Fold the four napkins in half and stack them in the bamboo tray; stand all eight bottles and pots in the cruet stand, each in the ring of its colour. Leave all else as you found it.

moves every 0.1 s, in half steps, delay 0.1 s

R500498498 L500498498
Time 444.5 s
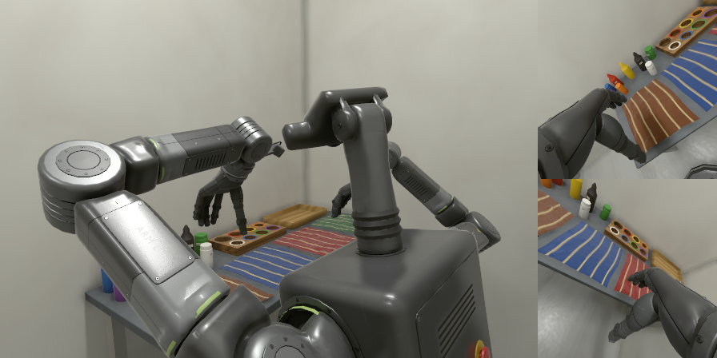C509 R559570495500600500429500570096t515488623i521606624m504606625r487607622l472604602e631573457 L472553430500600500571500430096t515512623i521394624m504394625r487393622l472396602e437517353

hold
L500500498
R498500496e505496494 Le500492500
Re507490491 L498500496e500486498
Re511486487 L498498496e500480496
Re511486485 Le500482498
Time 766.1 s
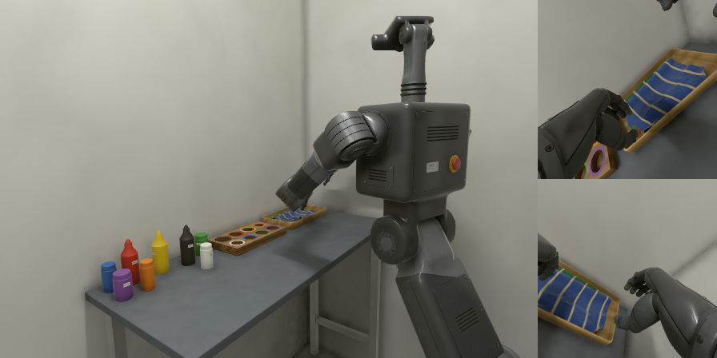C509 R558562645469592523427461556052t515513624i521580625m504580625r487581622l472583609e656545582 L529590610491599509567513427031t515476624i521430625m504429625r487431622l472429609e518550515

R492474519504500502500 L501530512491488491500t500498500i500503500m500504500r500501500l500501500e520470528
R493478513502500504500 L499528508493490493500t500496499i500502500m500501500e516476521
R495486508 L498526504496492496500t499505501m500501500e513486515
R498490502 L498518500e507490509
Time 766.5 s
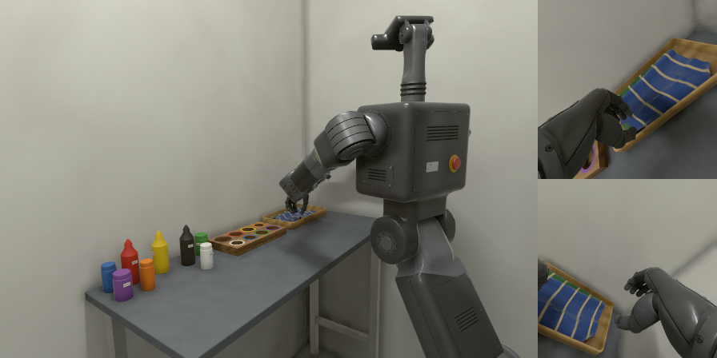C509 R556558649467591524428459556052t515513624i521580625m504580625r487581622l472583609e654543584 L530596613495600503573506432023t515470623i521434625m504432625r487432622l472430609e521546519

R498492500 L498510498m500501500e502492504
R498496498 L498504498
hold
hold
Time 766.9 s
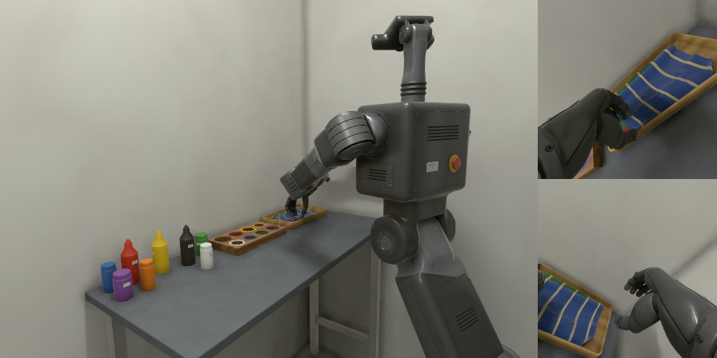C509 R556558649467591524428459556052t515513624i521580625m504580625r487581622l472583609e654543584 L529598613496600503573505432025t515474624i521433625m504433625r487432622l472430609e521545519

hold
L498500498
L498502498e499490506
L494502499e497486508
L490500503e497484508
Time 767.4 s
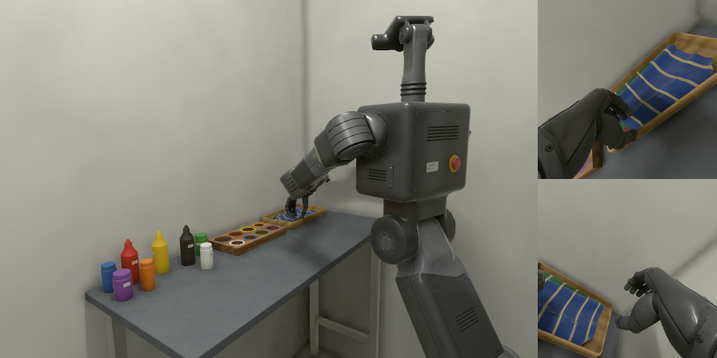C509 R556558649467591524428459556052t515513624i521580625m504580625r487581622l472583609e654543584 L529599613496600503573505432027t515475624i521433625m504433625r487432622l472430609e520544520

L488500505e501486508
L488500505e501486508
L488504505500500500500t501495499e501488508
L486506505t501493499e501488508
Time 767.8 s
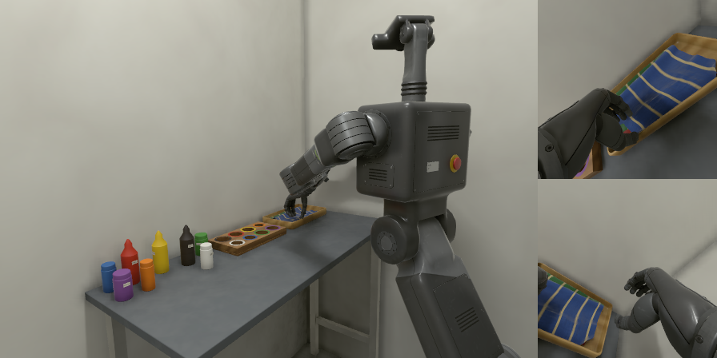C509 R556558649467591524428459556052t515513624i521580625m504580625r487581622l472583609e654543584 L528598614496600503573505432032t514480625i521433625m504433625r487432622l472430609e520541521

L486510505t501490499e503490506
L488512503t502488499e504494504
L488512501t502486498e504498502
Lt502483498
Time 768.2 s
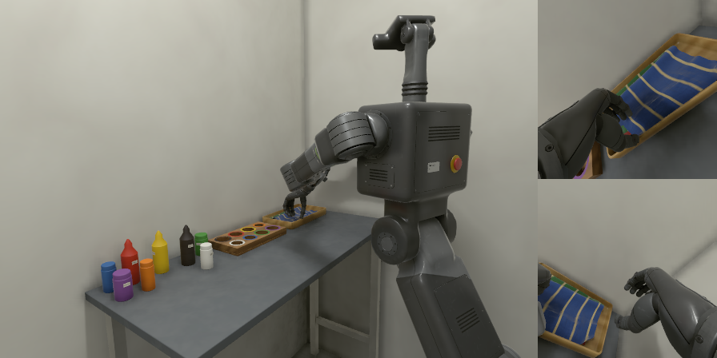C509 R557557649467591524428459556052t515513624i521580625m504580625r487581622l472583609e653543584 L527598615497600503573504432035t513483625i521433625m504433625r487432622l472430609e520539522

Lt503481497
Lt503479497
Lt504478496
L492510497t504476496
L497506494t504475495
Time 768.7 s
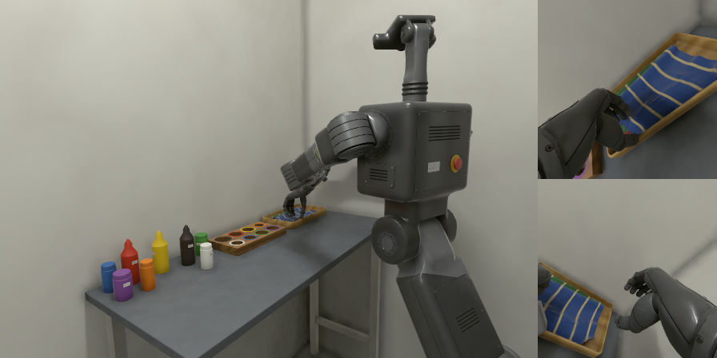C509 R556557649467591524428459556052t515513624i521580625m504580625r487581622l472583609e653543584 L527599615497600502573504432028t514476625i521433625m504433625r487432622l472430609e520539522

L501502490t504477495e488498497
L503498490t504481495e488492499
L503496492e490490501
L507494493t500505501
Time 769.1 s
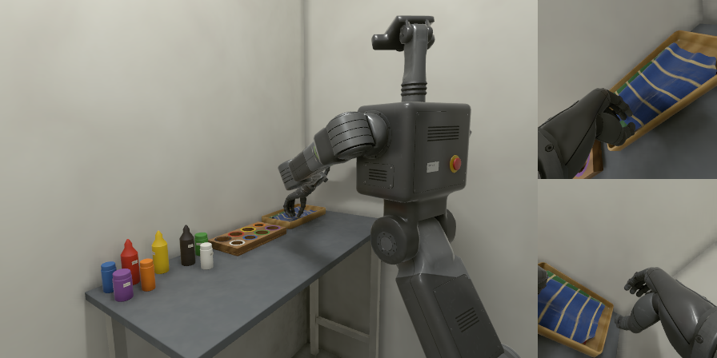C509 R556558649468591524428459556052t515513624i521580625m504580625r487581622l472583609e653543584 L528599614496600503573505432009t518457620i521433625m504433625r487432622l472430609e518538522

Lt498514503
R503496494502500500500 Lt497515503
R500496496 Lt498510502
L500496496
